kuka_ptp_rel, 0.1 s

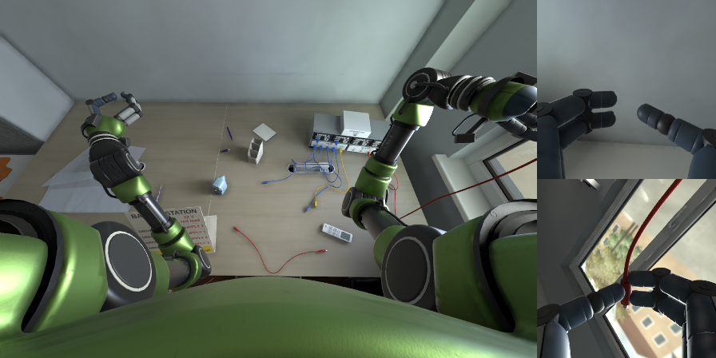R joints 21 31 120 -147 -87 -111, 290 -501 1495, -68 -74 -1, 53 -47 -71, 3, tips 0 -10 128, 12 10 131, -12 10 131. L joints 32 1 140 -5 -41 -87, 553 421 1374, 99 -9 13, 8 99 11, 20, tips 0 19 129, 12 -18 130, -12 -18 130. Torso joints 728. Base. Head 0 62. Camera 98 -1 1715, 47 0 -88, 0 -100 0

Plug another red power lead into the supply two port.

R: PTP_REL {A1 -4.11, A2 2.26, A3 1.13, A4 0.17, A5 0.46, A6 0.42}
R: GRIP(0.0)
R: SET_thumb({thumb_x 0.0, thumb_y 1.0, thumb_z -1.0})
R: SET_index({index_x 0.0, index_y -1.0, index_z -1.0})
R: SET_middle({middle_x 0.0, middle_y -1.0, middle_z -1.0})
